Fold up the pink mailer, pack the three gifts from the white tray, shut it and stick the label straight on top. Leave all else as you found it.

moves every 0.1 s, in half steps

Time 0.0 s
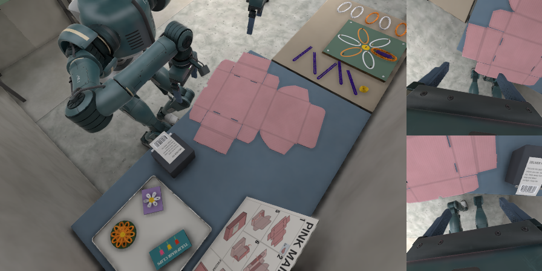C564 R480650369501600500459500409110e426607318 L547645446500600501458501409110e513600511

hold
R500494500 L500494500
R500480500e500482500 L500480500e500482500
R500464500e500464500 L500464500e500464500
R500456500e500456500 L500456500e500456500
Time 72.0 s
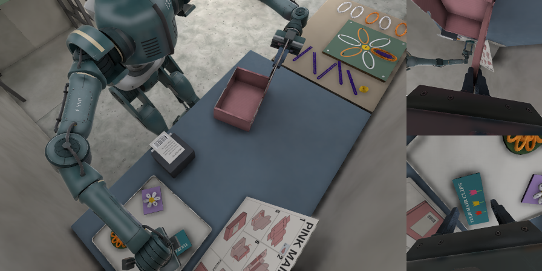C564 R468686240500600501447500585073e417613293 L562649391454526415588502453006e544633499

R496530498
R498524498
R500516498
R502510500
hold
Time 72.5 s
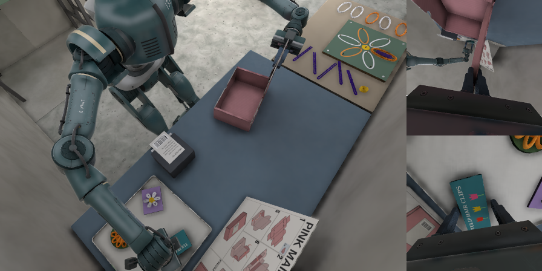C564 R468691240500600501447500585073e418616293 L562649391454526415588502453006e544633499

R500502500
R500500500500500500497
R500500500500500500496
hold
R500500500500500500497
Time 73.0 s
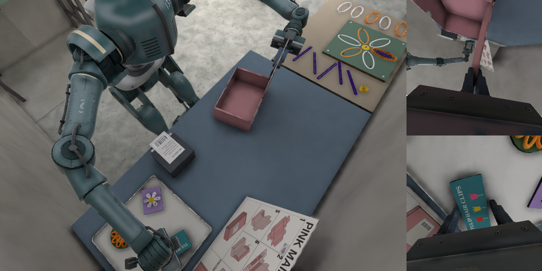C564 R468691240500600501447500585066e418616293 L562649391454526415588502453006e544633499

hold
R500500500500500500497
hold
R500500498500500500497
hold
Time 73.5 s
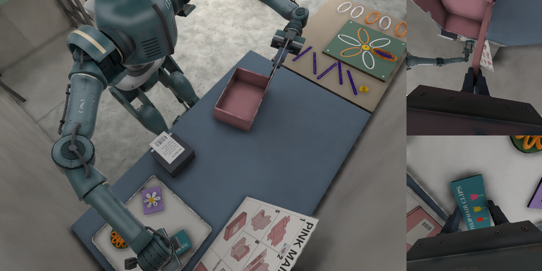C564 R467691240500600501447500585060e418616293 L562649391454526415588502453006e544633499

R500500500500500500497
hold
hold
R500500500500500500497
hold
R500500500500500500496
R500500500500500500509
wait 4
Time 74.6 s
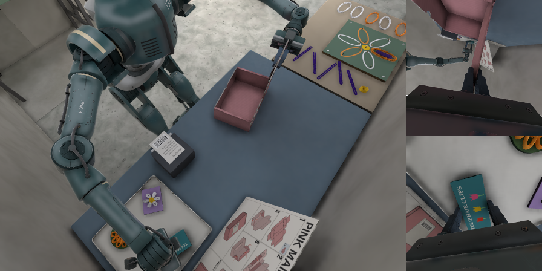C564 R467691240500600501447500585057e418616293 L562649391454526415588502453006e544633499

R502490500
R502470500
R502430500
R503396506500498502500
R517398537500490500500
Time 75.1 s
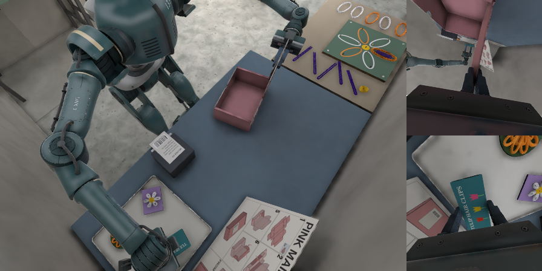C564 R468677240500600500446500584057e415610293 L562649391454526415588502453006e544633499

R534422569500480500500e471458504
R546458595500468502500e481470504
R552488610502460502500e494480503
R556502614502456500500
R556502616502456498500
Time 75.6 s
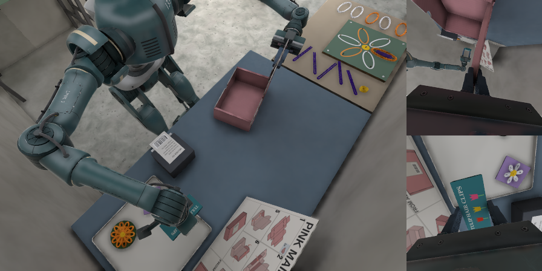C564 R480667266499600499423500564057e411603294 L562649391454526415588502453006e544633499

R558500616502456498500
R558500616502456500500
R558500616502454500500e548484506
R556500614502454500500e555482509
R556500614502456500500e561484512
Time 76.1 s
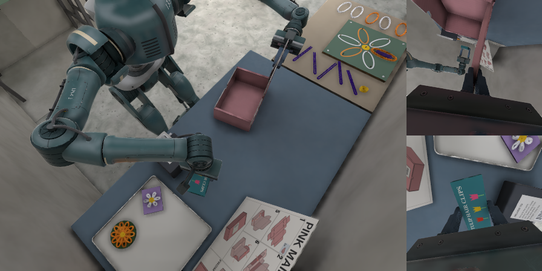C564 R495666297500600500404500527057e421599295 L562649391454526415588502453006e544633499

R556502616502456500500
R556500614500456498500
R556500614500456498500
R556500614502456500500e586490535
R556500614502456500500
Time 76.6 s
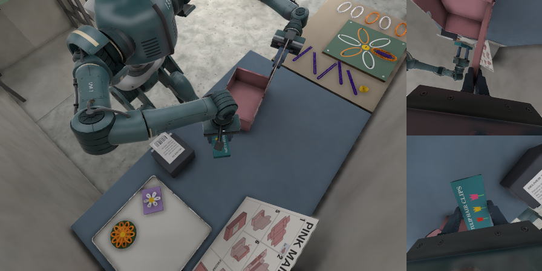C564 R510667329499600500401499485057e442597301 L562649391454526415588502453006e544633499

R556500614500456498500
R556500614500456498500
R556500614500456500500
R556500614502456500500e582504571
R556500616502456498500
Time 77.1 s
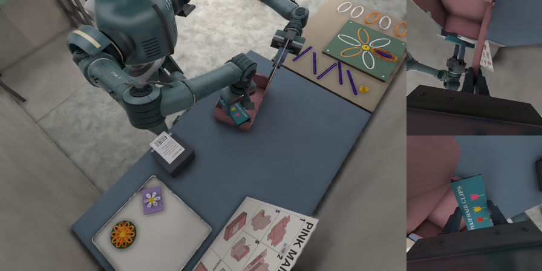C564 R526667360499600500416499446057e466597317 L562649391454527415588502453006e544633499

R556500614500456498500
R554502614500454500500
R552508610500454500500
R543540590500456498500
R532576565500460498500
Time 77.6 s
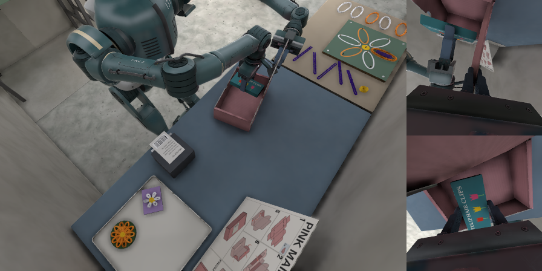C564 R539670390499600499446499416057e483604342 L562649391454527415588502453006e544633499

R518594533502474498500
R505590509
R500570498
R500546498
R500522498
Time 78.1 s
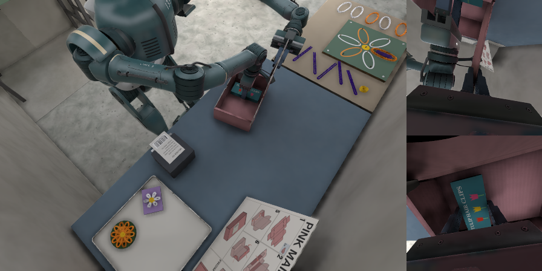C564 R542690394500600500456500410057e486616347 L562649391454527415588502453006e544633499

hold
hold
R500500498
hold
hold
R500500498
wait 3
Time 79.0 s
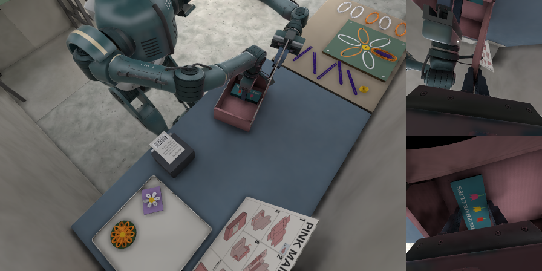C564 R542691394500600500456500410057e486617347 L562649391454527415588502453006e544633499

R500502500500500500517
hold
hold
R500500500
R500472500
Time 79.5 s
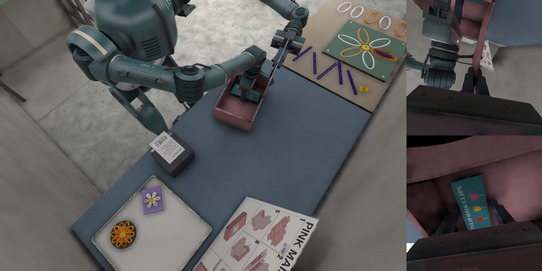C564 R542691394500600500456500410074e486617347 L562649391454527415588502453006e544633499

R500422500e499450496
R494392485500502500500
R483396461500508500500
R468428431500514502500
R457466408500518502500
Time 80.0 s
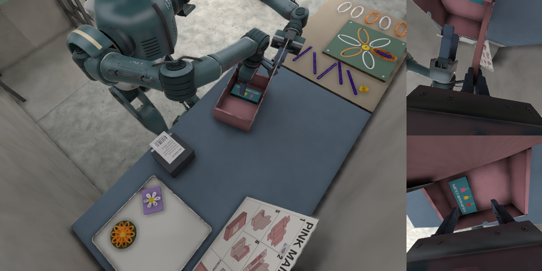C564 R537668383500600500449500414074e481602337 L562649391454527415588502453006e544633499

R449490393500522500500
R448498388500522500500
R446498388500522502512e428486418
R446500388500522502500e425486428
R446500390500522502500
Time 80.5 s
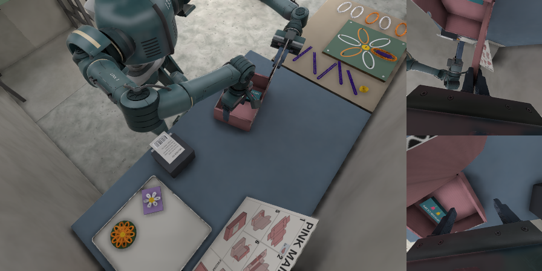C564 R522667353500600500432501426086e462598314 L562649391454527415588502453006e544633499

R443498392500522502500
R435498397500522502500
R423500405498522500500
R414504412498524500500
R410504418500524502500e392502464
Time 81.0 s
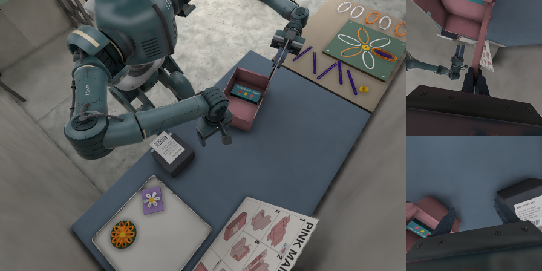C564 R501667326501600500418500443086e436599298 L562649391454527415588502453006e544633499

R407502420500522502500e390502474
R407502422500522502500
R407502420500522502500
R407502420500522500500
R407504422500522502500
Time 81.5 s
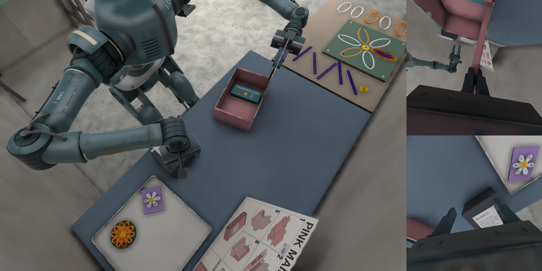C564 R476668304501600500408501461086e404604294 L562649391454527415588502453006e544633499

R407504422500522502500
R409508420500522502500
R412514418498522500500
R425528424498518500500
R446544437
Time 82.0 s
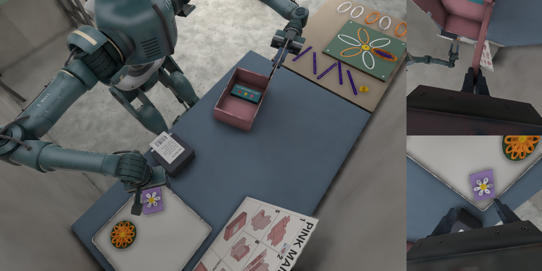C564 R453673283501600500402501479086e380613299 L562649391454527415588502453006e544633499

R466548453500502502500
R482540467
R492526481
hold
hold
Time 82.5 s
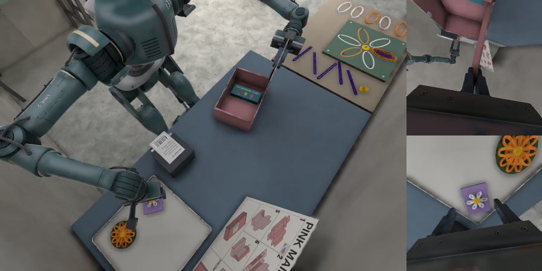C564 R449680277500600500402500479086e378615300 L562649391454527415588502453006e544633499

R500500500
hold
R498508502
R495524505
R493534507
R491536507
